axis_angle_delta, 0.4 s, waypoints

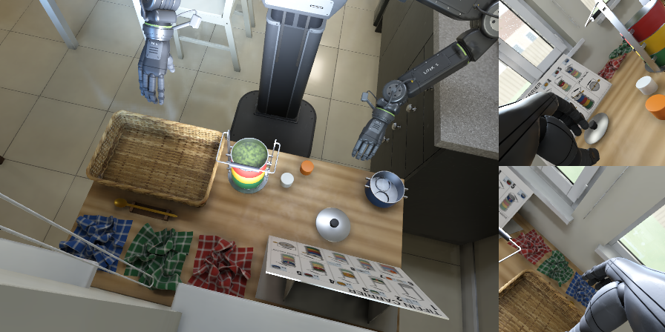R 500 -271 397, 0 0 -100, 100 0 0, 81, tips 13 -10 103, 18 89 104, 3 90 105, -11 90 102, -24 88 86. L 419 282 145, 35 -6 -94, -87 35 -34, 26, tips 13 -20 105, 18 -59 105, 3 -59 105, -11 -59 102, -23 -61 91. Base. Camera 976 18 1069, -42 -5 -91, -22 97 4

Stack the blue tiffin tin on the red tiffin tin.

right position: 0.0 0.0 0.0; rotation: -0.86 0.48 -0.15 0.1
left position: -0.8 12.2 -4.5; rotation: 0.06 0.32 0.95 11.7; gripper: 2.6; thumb: 0.0 0.0 0.0; index: 0.0 -0.1 0.0; middle: 0.0 -0.1 0.0; ring: 0.0 0.0 0.0; little: 0.0 0.0 0.0
base: 0.0 0.0 0.0
